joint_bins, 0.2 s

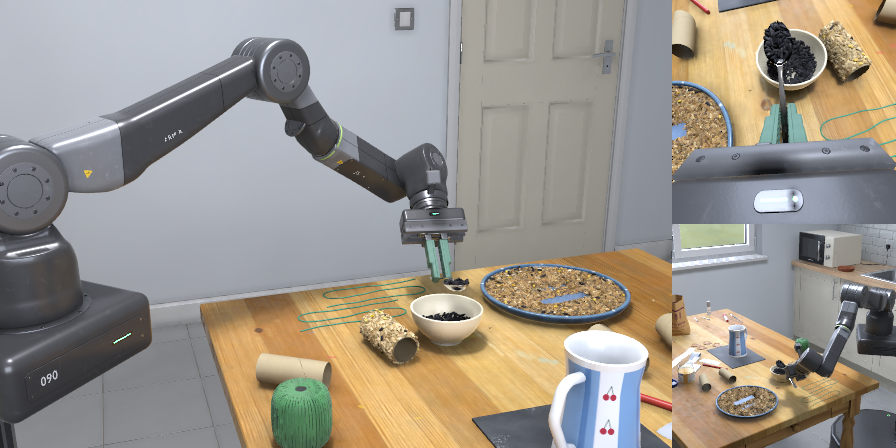R joints -67 81 41 -38 90 -46, 477 507 71, 41 -62 -67, -83 -56 1, 9. Torso joints 483. Camera 899 -644 534, -46 84 -29, 88 47 -2

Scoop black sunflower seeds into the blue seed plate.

125 120 137 127 110 117 0 128
